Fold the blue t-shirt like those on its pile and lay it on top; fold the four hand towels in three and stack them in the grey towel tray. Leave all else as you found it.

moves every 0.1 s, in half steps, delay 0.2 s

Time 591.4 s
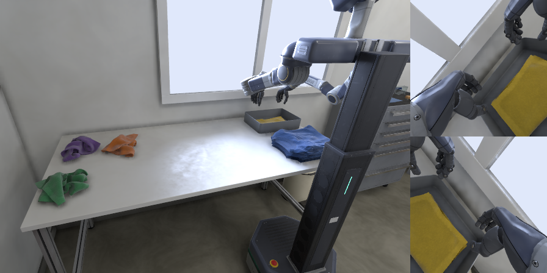C527 R651630662503600496439505579037t515521624i521573625m504573625r487573622l472575609e701589576 L602629646500600495500495400036t515479625i521428625m504427625r488427622l472425609e563574553

B499512502
R496496496500500500500 B499517503
B499522504
B498527505
B498532505
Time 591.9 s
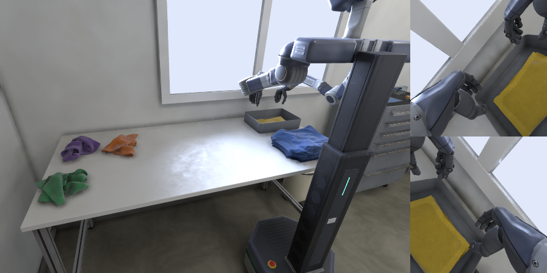C527 R644629661503600496438505578037t515521624i521573625m504573625r487573622l472575609e693589574 L596629644500600495501495400036t515479625i521428625m504427625r488427622l472425609e555574550

B498536505
B498541506
R498498496 B497545508
B496549508
B496552509
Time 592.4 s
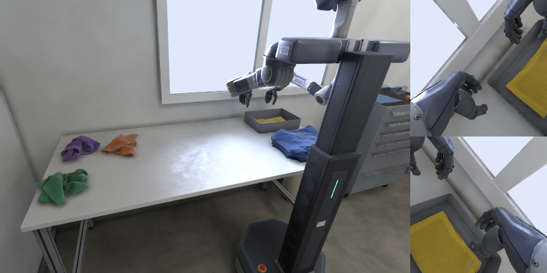C527 R622629654503600496436505577037t515521624i521573625m504573625r487573622l472575609e671589569 L574629636500600495503495400036t515479625i521428625m504427625r488427622l472425609e534574541

B496556509
B496559510
B496561510
B496564511
B495567511
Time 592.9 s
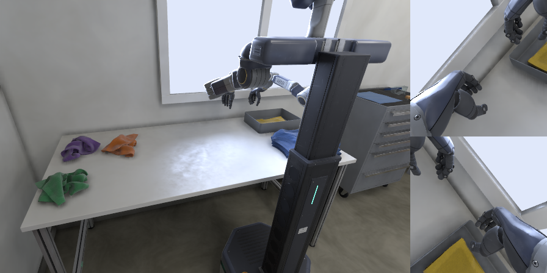C527 R587629643503600496434505575037t515521624i521573625m504573625r487573622l472575609e639589559 L539629623500600495507495400036t515479625i521428625m504427625r488427622l472425609e503574526

B495569511
B495570511
B495571512
B495572512
B495572512
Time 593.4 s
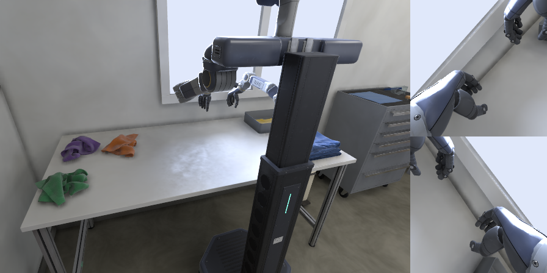C527 R544629628504600496431505572037t515521624i521573625m504573625r487573622l472575609e599589546 L498629606500600495511495401036t515479625i521428625m504427625r488427622l472425609e465574507

B495572512
B495572512
B495572511
B495571511
B495569512
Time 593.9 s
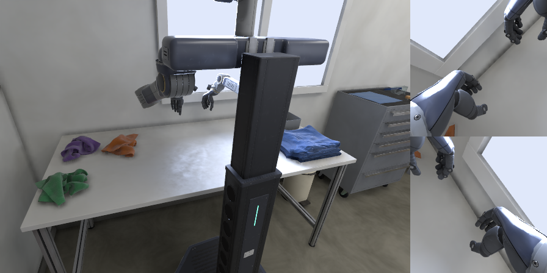C527 R500629609504600496427505569037t515521624i521573625m504573625r487573622l472575609e559589530 L454629586501600495515495401036t515479625i521428625m504427625r488427622l472425609e426574486

B495568512
B495566511
B495563510
B496560509
B496558509
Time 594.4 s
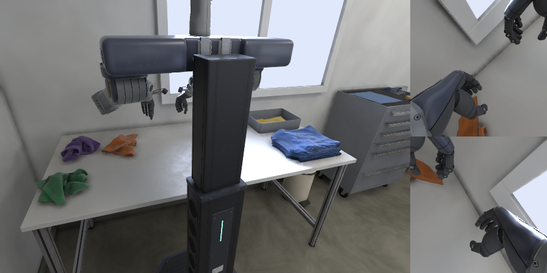C527 R459629590504600497424505565037t515521624i521573625m504573625r487573622l472575609e522589514 L414629565501600495520495402036t515479625i521428625m504427625r488427622l472425609e391574464

B497554509
B497550509
B497547508
B497543507
B497539506
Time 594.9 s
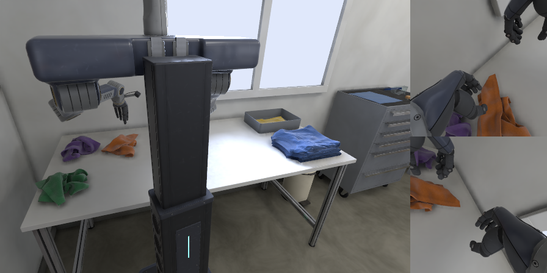C527 R426629574504600497422505563037t515521624i521573625m504573625r487573622l472575609e493589501 L383629547501600495523495403036t515479625i521428625m504427625r488427622l472425609e364574446

B498534505
B498529505
B498524504
B499520503
B499515502
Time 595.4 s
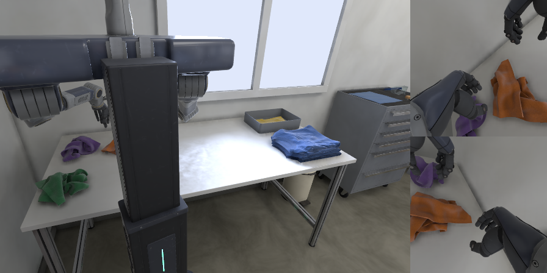C527 R406629562504600497421505561037t515521624i521573625m504573625r487573622l472575609e476589491 L363629534501600495525495403036t515479625i521428625m504427625r488427622l472425609e348574434

B499510502
hold
hold
hold
hold
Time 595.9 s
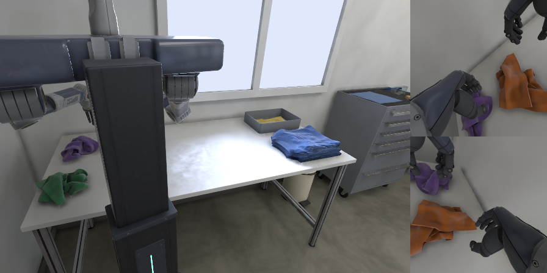C527 R400629559504600497421505560037t515521624i521573625m504573625r487573622l472575609e471589489 L357629531501600495526495403036t515479625i521428625m504427625r488427622l472425609e344574431

hold
hold
hold
B502497506
B506490520
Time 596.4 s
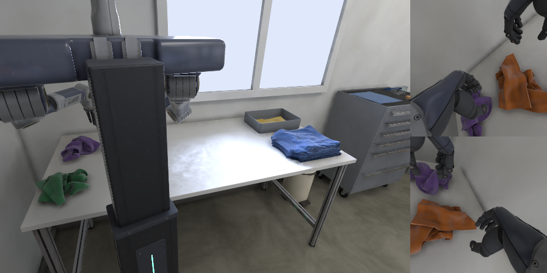C527 R401629559504600497421505560037t515521624i521573625m504573625r487573622l472575609e472589489 L358629531501600495526495403036t515479625i521428625m504427625r488427622l472425609e344574431

B512481537
B517474551
B521470560
B523468564
B522469563
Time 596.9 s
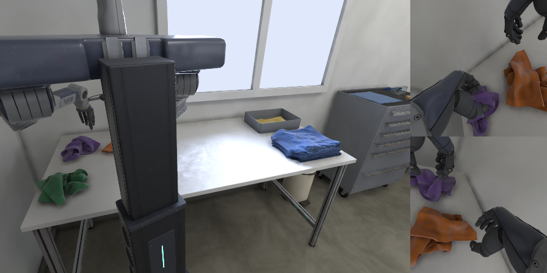C527 R384629562504600498414505550037t515521624i521573625m504573625r487573622l472575609e461589504 L345629528502600496538495407036t515479625i521428625m504427625r488427622l472425609e344574428

B519473557
B515478545
B510485530
B504494514
hold
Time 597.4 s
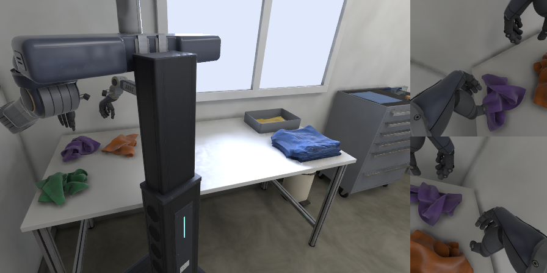C527 R356630563505600498405505531037t515521624i521573625m504573625r487573622l472575609e445589520 L325630522503600496556495417036t515479625i521428625m504427625r488427622l472425609e345574423

hold
hold
hold
hold
R512506504t500498500i500502500m500502500r501502500l500502500 L518500496502496498500t500505500i500495500m500495500r500495500l500495500
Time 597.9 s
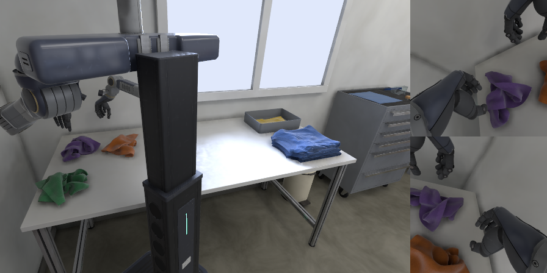C527 R354629562505600499405505530037t515521624i521573625m504573625r487573622l472575609e445589520 L324629521503600496557495418036t515479625i521428625m504427625r488427622l472425609e345574422

R526510506500498502500 L536498487506492496500
R538516509m500501500r500501500 L552498481510490496500
R546520511502496502500 L566498479512488494500
R552526517502496504500 L574500477512484492500
R556530519500496504500 L578502477514482492500e512534476
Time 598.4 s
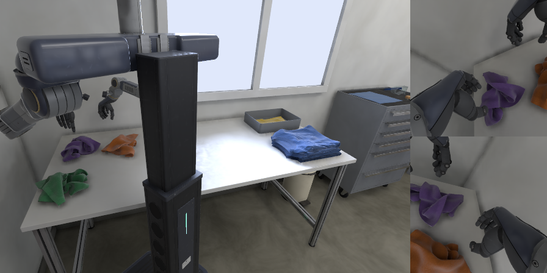C527 R360633565504600499404504529040t515519624i521575625m504575625r488575622l472577609e450593520 L332629519505600502562498421046t515483625i521423625m504423625r488423622l472420609e345580417

R558530521500496502500 L582502477514482492500e514534478
R556528519500496502500 L582502477514484492500e520538482
R556528519502496504500 L582502477514484492500e526540484
R556528519502496504500 L580502477514482492500e530538488
R558530519500494502500 L582502477514482492500e532536489
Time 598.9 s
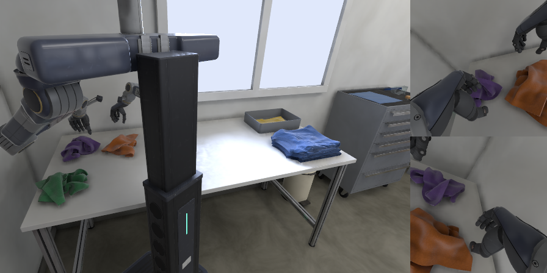C527 R375641571501600499403501525040t515519624i521575625m504574625r487575622l472577609e460599517 L354630514511598516574503433046t515484625i521423625m504423625r488422622l472420609e350590410

R556530519500496502500 L582502477514484492500
R552528517500496502500 L576502479512484492500
R548524515500496502500 L570502479512486492500
R538518511 L556500483510488494500
R528512508502498502500 L540500487506492496500e516512502
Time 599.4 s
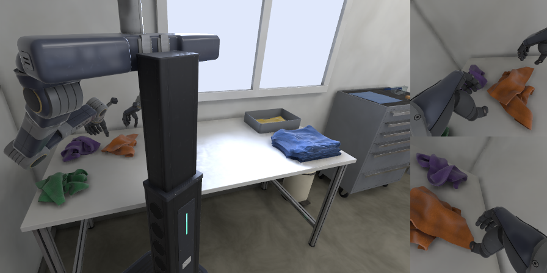C527 R390649576498600500402498520040t515519624i521575625m504574625r487575622l472577609e467602514 L376630509515594531584505446046t515484625i521423625m504423625r488422622l472420609e360601407

R514506504 L520500492504496498500e504502502
R504502500500500500500
hold
hold
hold
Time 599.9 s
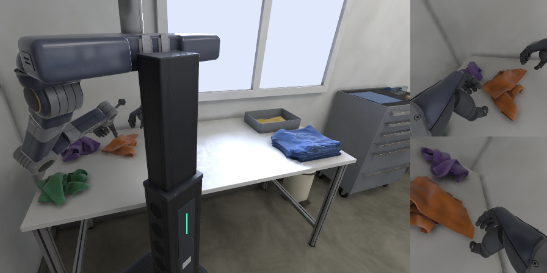C527 R395652579497600500402497519040t515519624i521575625m504574625r487575622l472577609e468602514 L383630507515592536587505451046t515484625i521423625m504423625r488422622l472420609e362602407

hold
R496506498
R490516498
R486526498
R486534498
R490536498
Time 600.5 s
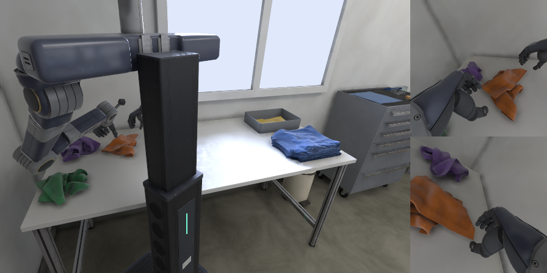C527 R394655579497600500402497519040t515519624i521575625m504574625r487575622l472577609e467602514 L383630507515592536587505451046t515484625i521423625m504423625r488422622l472420609e362602407

R496536498
R500530498
R502520496
R500510496502500500500
R500502496
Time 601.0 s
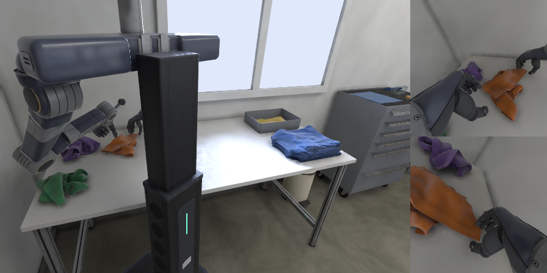C527 R392664579497600500402497519040t515519624i521575625m504574625r487575622l472577609e464601515 L383630507515592536587505451046t515484625i521423625m504423625r488422622l472420609e362602407

hold
hold
hold
R500500498
R500504498
R500504498
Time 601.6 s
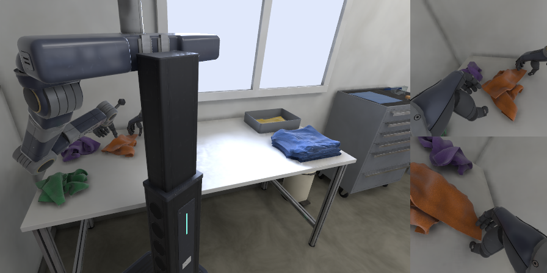C527 R392665579497600501402497519040t515519624i521575625m504574625r487575622l472577609e463601514 L383630507515592536587505451046t515484625i521423625m504423625r488422622l472420609e362602407

R502504498
R502504496
hold
R502504498
hold
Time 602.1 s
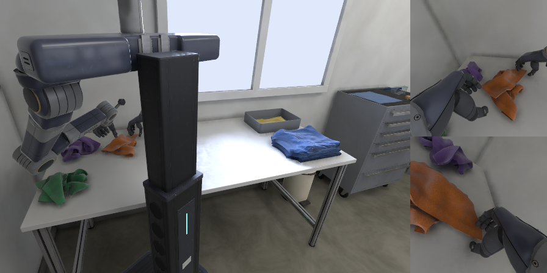C527 R392666579497600501402496519040t515519624i521574625m504574625r487575622l472577609e463601514 L383630507515592536587505451046t515484625i521423625m504423625r488422622l472420609e362602407

hold
R502504496t500504500i500496500m500496500r500496500l500497500
R498504498t500505500i500495500m500495500r500495500l500496500
R496504498m500495500r500495500l500496500
R498504498t500504500i500495500m500495500r500495500l500495500
R498504496i500496500m500496500r500495500l500495500
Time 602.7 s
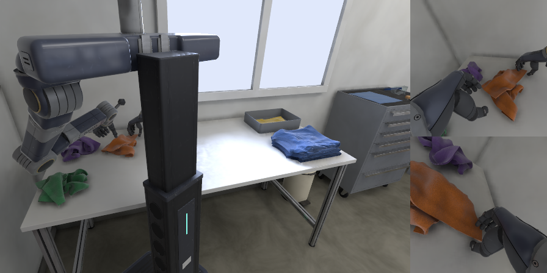C527 R391666579496600501402496519033t515523624i521571625m504570625r487571622l472574609e462601515 L383630507515592536587505451046t515484625i521423625m504423625r488422622l472420609e362602407

R496504496t500503500i500496500m500496500r500495500l500495500
R496504496t500503500i500495500m500496500r500495500l500494500
R496504496t500503500m500496500r500495500l500494500
R496506496t500504500i500496500m500496500r500495500l501494500
R496506498t500504500i500496500m500496500r500495500l501494500
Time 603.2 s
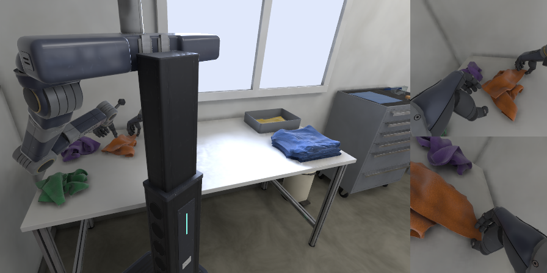C527 R389666579496600501402496519022t515527624i521565625m504563625r487563622l472565610e461600516 L383630507515592536587505451046t515484625i521423625m504423625r488422622l472420609e362602407

R496506498t500504500i500496500m500496500r500495500l500494500
R496506496t500504500i500496500m500496500r500495500l500494500
R498506496t500505500i500497501m500496501r500495500l500494500
R500506496t499505500i500497501m500496501r500495500l500494500
Rt499505500i500496500m500496500r500494500l500494499
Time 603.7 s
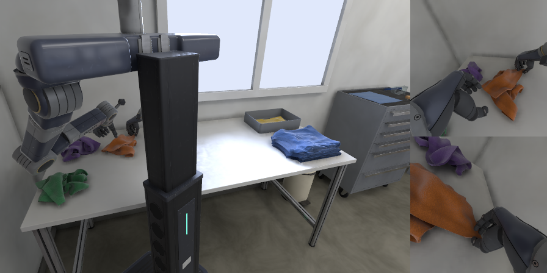C527 R387666580496600501402496519010t516532624i521558625m504557625r487555622l472556610e460599516 L383630507515592536587505451046t515484625i521423625m504423625r488422622l472420609e362602407

Rt500506500i500495500m500495500r500494500
Rt500507500i500494500m500495500
Rt500508499i500493499m500495500
Rt500508499i500497499m500497499
Rt502522492i499488495m500493496
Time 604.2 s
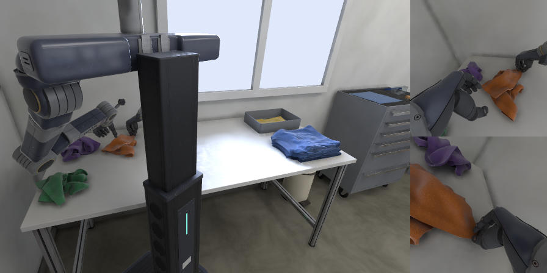C527 R387666580496600501402496519002t515536626i521553626m504551626r487547622l472549609e459599517 L383630507515592536587505451046t515484625i521423625m504423625r488422622l472420609e362602407

Rt504537482i498480491m501489494
Rt507546472i497478488m502485492
hold
Rt508543473
hold
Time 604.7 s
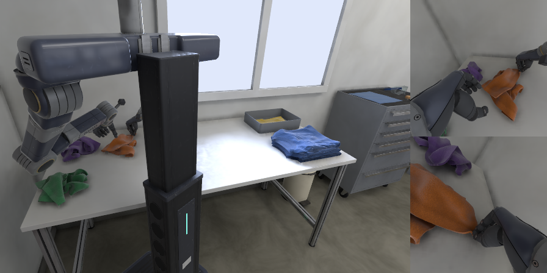C527 R387666580497600501402496519000t513543624i521547625m503550626r487547622l472549609e459599517 L383630507515592536587505451046t515484625i521423625m504423625r488422622l472420609e362602407

R500498498500500500500
R502494494t508542474
R504488490498500500500
R504474488
R502460488
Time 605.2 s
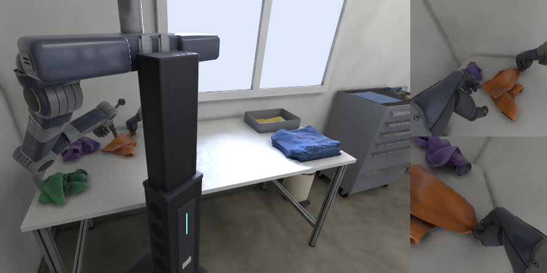C527 R387665579497600501402497519000t513544624i521547625m502550626r487547622l472549609e461600516 L383630507515592536587505451046t515484625i521423625m504423625r488422622l472420609e362602407

R502456488
R500460486500500502500
R500466490
R500474492
R502486494
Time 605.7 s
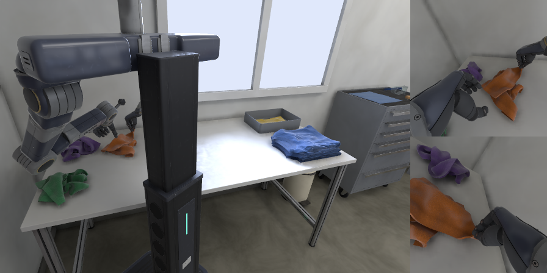C527 R388655577496600501402496519000t513544624i521547625m502550626r487547622l472549609e464602514 L383630507515592536587505451046t515484625i521423625m504423625r488422622l472420609e362602407

hold
R500498498
hold
R500496498
R502488494500500502500
R504478492
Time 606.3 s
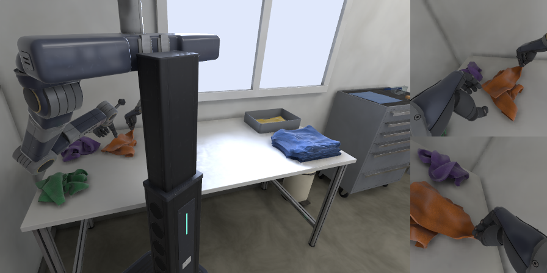C527 R388653576496600501402496519000t513544624i521547625m502550626r487547622l472549609e464602514 L383630507515592536587505451046t515484625i521423625m504423625r488422622l472420609e362602407

R504470490500498502500
R504462488502496504500
R506456486500498506500
R508454484500498506500
R508452484
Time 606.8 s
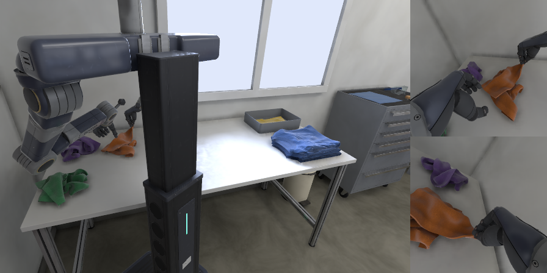C527 R389645574492600501402492518000t513544624i521547625m502550626r487547622l472549609e467603512 L383630507515592536587505451046t515484625i521423625m504423625r488422622l472420609e362602407

R506452484502496504500
R506454484502496506500
R508454482
R508454482500498504500
R508454482500496506500e512498504
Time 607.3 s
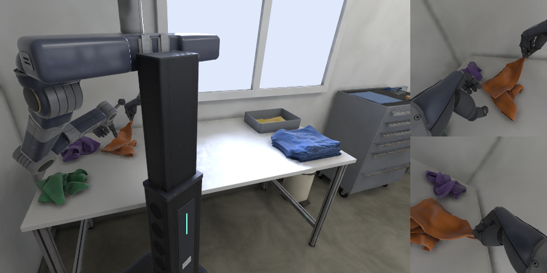C527 R390632570488599502402488515000t513544624i521547625m502550626r487547622l472549609e469605510 L383630507515592536587505451046t515484625i521423625m504423625r488422622l472420609e362602407

R508454480500496506500
R508454480500498506500
R508454480500498506500
R508454480500496506500
R508454480500496506500m503484492
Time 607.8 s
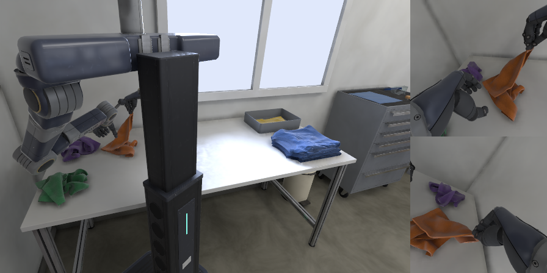C527 R392620565482598502402482512000t513544624i521547625m502550626r487547622l472549609e472605510 L383630507515592536587505451046t515484625i521423625m504423625r488422622l472420609e362602407

R508454480500496506500
R508454478500496506500
R508456478502498506500
R510456478502498506500
R510456476500496506500
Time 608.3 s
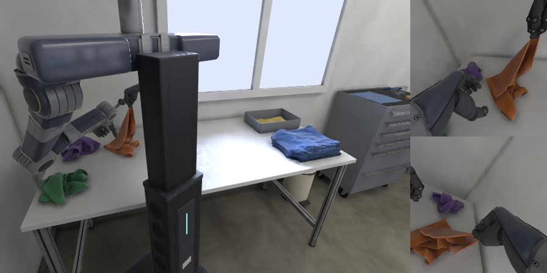C527 R394608560477597502403476509000t514544624i522547625m504550626r487547622l472549609e473605510 L383630507515592536587505451046t515484625i521423625m504423625r488422622l472420609e362602407

R508458478500496506500
R508462480500498506500
R506470484500498506500
R506478486
hold
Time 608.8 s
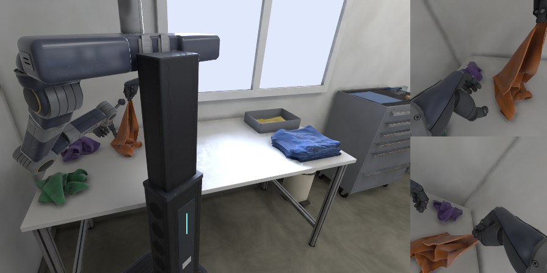C527 R396598555471596502405471506000t514544624i522547625m504550626r487547622l472549609e474605510 L383630507515592536587505451046t515484625i521423625m504423625r488422622l472420609e362602407

hold
hold
hold
hold
R498498496
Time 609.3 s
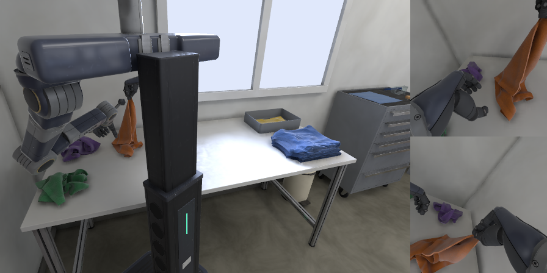C527 R396596555471596502405471506000t514544624i522547625m504550626r487547622l472549609e474605510 L383630507515592536587505451046t515484625i521423625m504423625r488422622l472420609e362602407

hold
hold
hold
hold
hold
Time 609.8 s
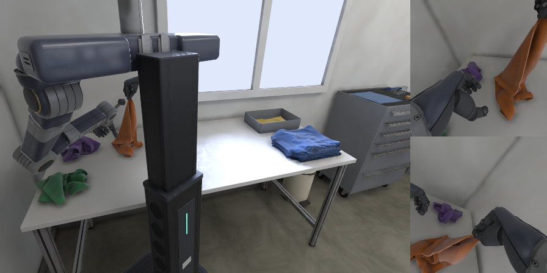C527 R396596555471596502405471506000t514544624i522547625m504550626r487547622l472549609e474605510 L383630507515592536587505451046t515484625i521423625m504423625r488422622l472420609e362602407

hold
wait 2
R500494498 L500496496
R500482498e504482502 L500484496e500484502
R502468496e504466500 L500468498e500466502
R502454496e502456502 L502454498e500456504
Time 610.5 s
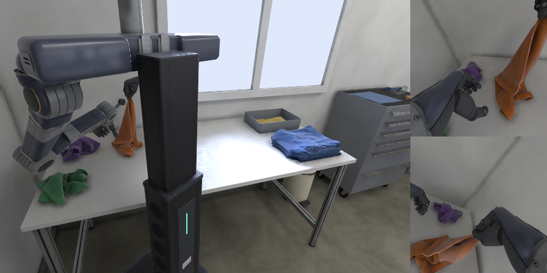C527 R396596555471596501405471506000t514544624i522547625m504550626r487547622l472549609e474603511 L383630507515592536587505451046t515484625i521423625m504423625r488422622l472420609e362601407

R500446496e498454506 L502446496e498456506
R500448498e498454506 L500448496e498456504
R500456498e498458502 L500458498e500458502
R500460496e500460500 L500460498e500460502
R500460496e500460500 L500460498e500460502
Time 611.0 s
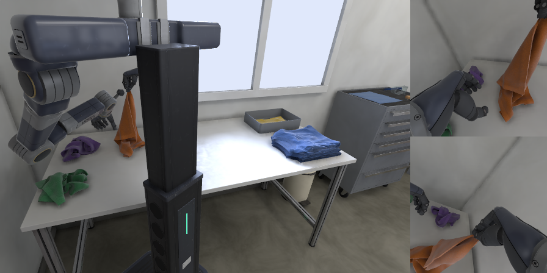C527 R396583555471596502405471506000t514544624i522547625m504550626r487547622l472549609e474591512 L383617507515592536587505451046t515484625i521423625m504423625r488422622l472420609e362589408

R502458496e500460500 L500460498e500460500
R502460498e500460500 L500462496e500460500
R500468498e500464494 L500470496e500462498
R500482496e500476494 L500484496e502474498
hold
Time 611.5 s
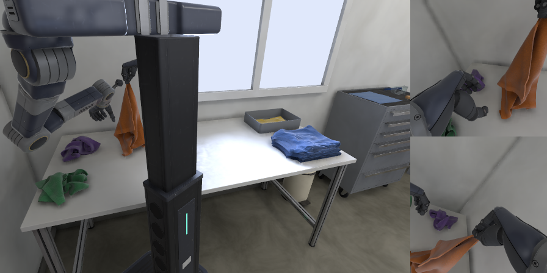C527 R396572555471596502405471506000t514544624i522547625m504550626r487547622l472549609e474581511 L383606507515592536587505451046t515484625i521423625m504423625r488422622l472420609e362578408

hold
hold
L500496498
hold
hold
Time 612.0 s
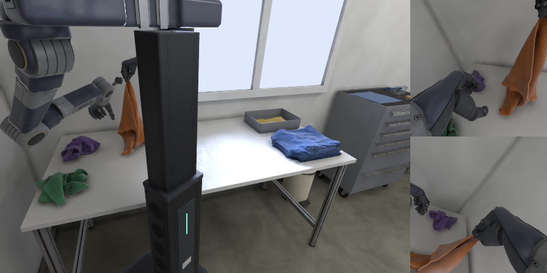C527 R396572555471596502405471506000t514544624i522547625m504550626r487547622l472549609e474580511 L383606507515592536587505451046t515484625i521423625m504423625r488422622l472420609e362577407

hold
hold
hold
hold
hold
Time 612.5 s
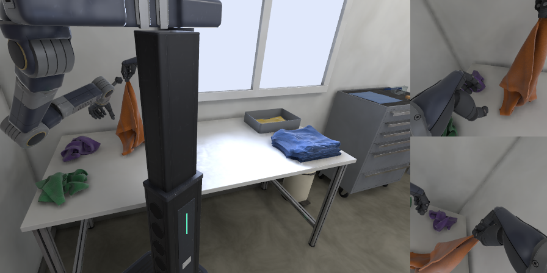C527 R396571555471596502405471506000t514544624i522547625m504550626r487547622l472549609e474580511 L383605507515592536587505451046t515484625i521423625m504423625r488422622l472420609e362577407

hold
B499499499
B495497496
B489492492
B482486486
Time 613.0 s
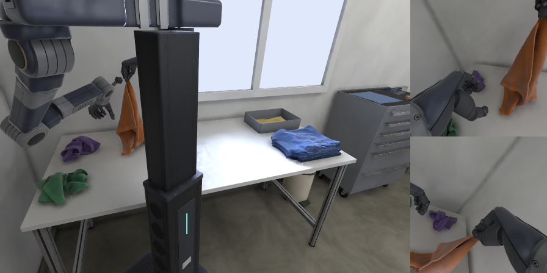C527 R397571555471596502405471507000t514544624i522547625m504550626r487547622l472549609e476580511 L383606507515592536587505451046t515484625i521423625m504423625r488422622l472420609e363577408

B475481481
R512498500500500502500 B468477476
B462472471
B457469467
B453467464
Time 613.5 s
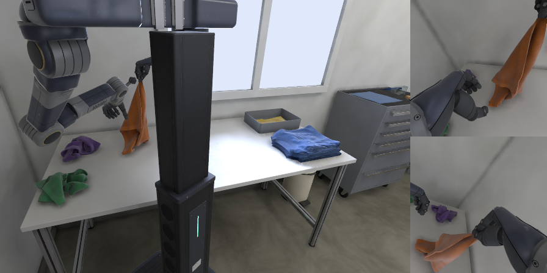C527 R422572557471596504405471513000t514544624i522547625m504550626r487547622l472549609e502580506 L406605510518592535583505445046t515484625i521423625m504423625r488422622l472420609e381577413

B450464461
B447462459
B445461458
B444461458
B444460457
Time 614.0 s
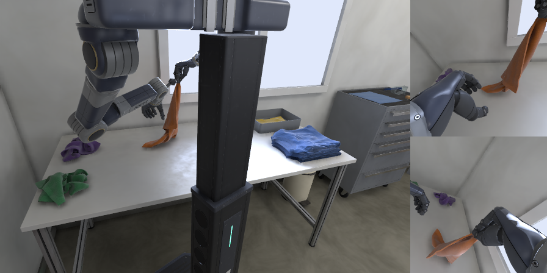C527 R477572556472596508408471527000t513544624i522547625m504551627r487547622l472549609e549580494 L454606512523592532574505433046t515484625i521423625m504423625r488422622l472420609e416577420

B444461458
B446462459
B450464462
B454467464
B458470468
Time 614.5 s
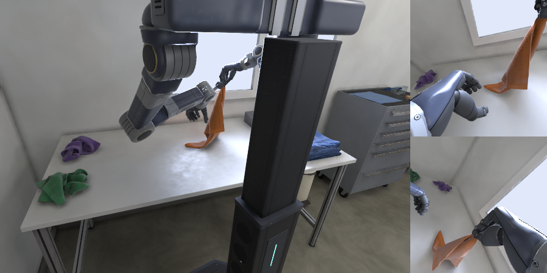C527 R537571545473595512414470541000t513544624i521547625m504551627r487547622l472549609e597580473 L507605506527592528562505422046t515484625i521423625m504423625r488422622l472420609e453577421

B463473471
B469477476
B475482481
B482487486
B489492491
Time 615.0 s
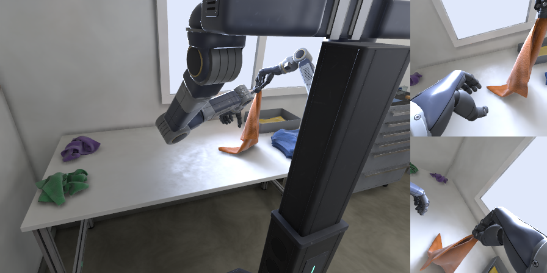C527 R576571532474595515419470550000t513544624i521547625m504551627r487547622l472549609e625580455 L542605496530592525554505416046t515484625i521423625m504423625r488422622l472420609e477577418

hold
hold
hold
hold
hold
